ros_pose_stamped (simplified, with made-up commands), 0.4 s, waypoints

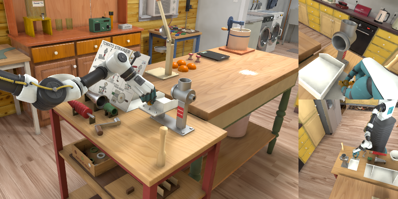R 437 -744 119, 30 -20 -93, -50 -86 3, 5, tips 15 33 124, 16 60 125, 6 45 63, -10 43 55, -22 42 51. Base. Camera -589 -836 620, 90 8 -43, 11 -99 4
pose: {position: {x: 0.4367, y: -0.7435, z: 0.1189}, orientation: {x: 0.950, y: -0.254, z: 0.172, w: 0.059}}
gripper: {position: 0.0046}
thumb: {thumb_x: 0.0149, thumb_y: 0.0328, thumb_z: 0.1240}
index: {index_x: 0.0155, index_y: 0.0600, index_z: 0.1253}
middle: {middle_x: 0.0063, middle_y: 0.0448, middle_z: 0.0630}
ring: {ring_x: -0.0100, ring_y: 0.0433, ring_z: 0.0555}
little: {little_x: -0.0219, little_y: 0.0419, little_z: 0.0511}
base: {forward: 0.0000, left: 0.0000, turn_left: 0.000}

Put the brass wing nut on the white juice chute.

pose: {position: {x: 0.4360, y: -0.7442, z: 0.1165}, orientation: {x: 0.950, y: -0.253, z: 0.171, w: 0.059}}
gripper: {position: 0.0000}
thumb: {thumb_x: 0.0170, thumb_y: 0.0514, thumb_z: 0.1178}
index: {index_x: 0.0186, index_y: 0.0421, index_z: 0.1189}
middle: {middle_x: 0.0062, middle_y: 0.0449, middle_z: 0.0630}
ring: {ring_x: -0.0101, ring_y: 0.0436, ring_z: 0.0552}
little: {little_x: -0.0216, little_y: 0.0419, little_z: 0.0513}
base: {forward: -0.0006, left: -0.0006, turn_left: 0.001}
